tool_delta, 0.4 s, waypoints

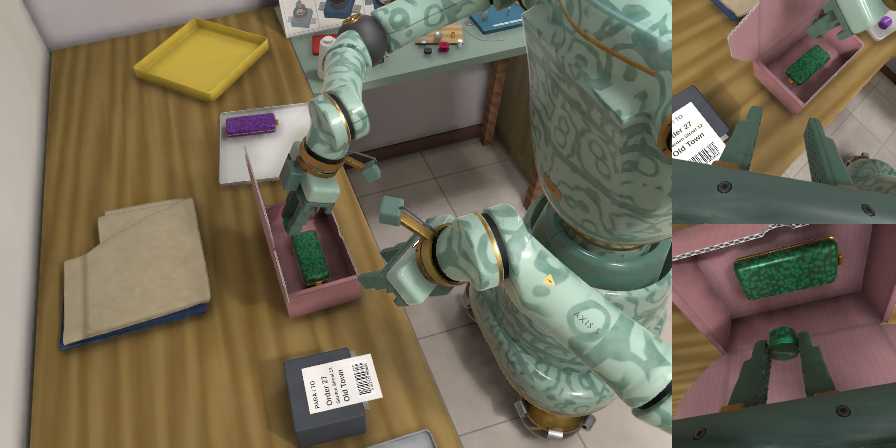R -112 719 611, -41 90 -12, 29 1 -96, 26. L 22 632 448, -53 74 42, 63 0 78, 40. Base. Camera 824, -4 77 64, 100 6 0

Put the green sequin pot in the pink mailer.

R497513503499499500496 L500500500 B500500500
